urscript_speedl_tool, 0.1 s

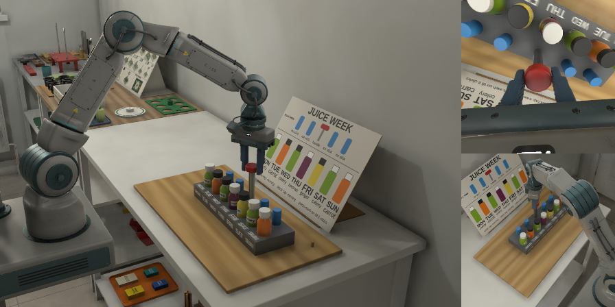R 64 577 1281, 1 100 1, -83 0 56, 37. Base. Camera 1576, 0 38 92, 100 -1 0

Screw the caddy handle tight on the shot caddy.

speedl(in_tool([0.000, 0.000, 0.000, 0.00, 0.03, 0.20]), a=5)
rq_move(183)
set_base([0.000, 0.000, 0.00])
